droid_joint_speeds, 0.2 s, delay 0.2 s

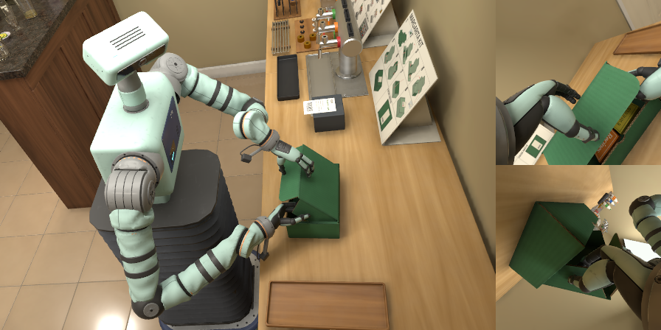R joints -3 31 -22 123 46 -18 -99, 447 -144 106, 100 0 -9, -1 100 -1, 0, tips 14 34 103, 18 43 105, 7 44 104. L joints 53 13 -48 118 60 -132 100, 428 -42 169, 13 0 -99, -94 31 -13, 65, tips 13 0 105, 17 -78 105, 3 -78 105. Torso joints 257. Base. Camera 490 -916 1116, -15 69 -71, 98 4 -18

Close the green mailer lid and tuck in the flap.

[0.00, 0.00, 0.00, 0.00, 0.00, 0.00, 0.00, 1.00, 0.000, 0.000, 0.000, 0.000, 0.000, 0.000, 0.000, 0.000, 0.000, 0.00, 0.02, 0.01, 0.00, -0.01, 0.03, -0.03, 0.19, -0.001, 0.003, -0.006, 0.000, 0.000, 0.000, 0.000, 0.000, 0.000, 0.000, 0.000, 0.000, 0.00]
